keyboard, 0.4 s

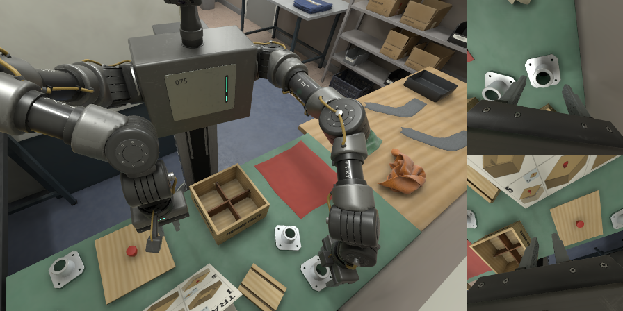R -141 556 222, 0 100 0, -93 0 -37, 28. L 297 712 172, 0 100 0, 4 0 -100, 72. Base. Camera 1639, 3 77 64, 100 -4 0

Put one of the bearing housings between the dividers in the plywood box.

L> f8 w1
